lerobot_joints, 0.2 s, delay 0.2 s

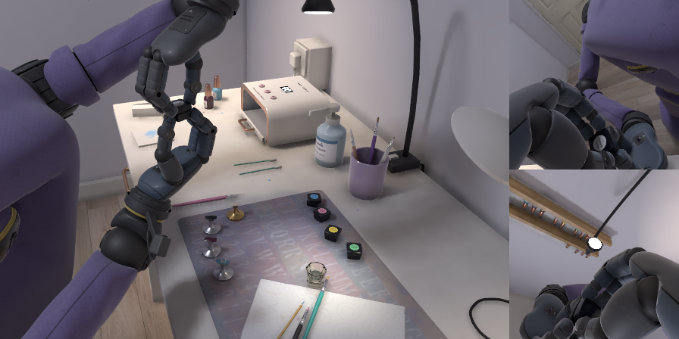R joints 79 -9 -87 88 -100 -51 -32, 455 199 295, 0 1 100, 34 94 0, 17, tips 17 24 105, 26 57 106, 7 57 106. L joints -42 131 96 96 144 -91 -46, 454 198 324, 0 1 -100, 28 96 1, 23, tips 16 -20 105, 26 -59 106, 7 -59 106. Torso joints 150. Camera 785 -278 576, -36 77 -53, 91 42 1
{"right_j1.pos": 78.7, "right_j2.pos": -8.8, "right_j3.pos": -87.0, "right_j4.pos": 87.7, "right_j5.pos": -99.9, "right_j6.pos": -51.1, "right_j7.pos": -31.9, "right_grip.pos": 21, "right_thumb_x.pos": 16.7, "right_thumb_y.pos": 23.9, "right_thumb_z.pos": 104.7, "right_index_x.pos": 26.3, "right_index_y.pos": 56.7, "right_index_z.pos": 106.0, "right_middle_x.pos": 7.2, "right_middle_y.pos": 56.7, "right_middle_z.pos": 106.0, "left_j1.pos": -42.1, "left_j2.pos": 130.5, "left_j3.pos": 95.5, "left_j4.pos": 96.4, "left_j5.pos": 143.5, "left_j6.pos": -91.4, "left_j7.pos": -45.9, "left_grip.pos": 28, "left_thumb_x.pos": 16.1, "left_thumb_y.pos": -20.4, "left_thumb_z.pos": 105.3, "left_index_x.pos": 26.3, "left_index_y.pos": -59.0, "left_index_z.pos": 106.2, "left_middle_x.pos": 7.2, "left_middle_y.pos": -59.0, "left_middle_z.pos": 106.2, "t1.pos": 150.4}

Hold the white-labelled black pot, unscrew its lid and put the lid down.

{"right_j1.pos": 78.5, "right_j2.pos": -8.8, "right_j3.pos": -87.1, "right_j4.pos": 87.3, "right_j5.pos": -100.1, "right_j6.pos": -51.3, "right_j7.pos": -31.5, "right_grip.pos": 3, "right_thumb_x.pos": 18.2, "right_thumb_y.pos": 41.3, "right_thumb_z.pos": 98.9, "right_index_x.pos": 26.3, "right_index_y.pos": 44.9, "right_index_z.pos": 101.7, "right_middle_x.pos": 7.2, "right_middle_y.pos": 50.5, "right_middle_z.pos": 103.8, "left_j1.pos": -29.6, "left_j2.pos": 122.1, "left_j3.pos": 87.0, "left_j4.pos": 112.1, "left_j5.pos": 125.1, "left_j6.pos": -75.2, "left_j7.pos": 1.1, "left_grip.pos": 10, "left_thumb_x.pos": 16.5, "left_thumb_y.pos": -24.0, "left_thumb_z.pos": 104.7, "left_index_x.pos": 26.3, "left_index_y.pos": -58.0, "left_index_z.pos": 106.2, "left_middle_x.pos": 7.2, "left_middle_y.pos": -59.9, "left_middle_z.pos": 105.9, "t1.pos": 152.4}
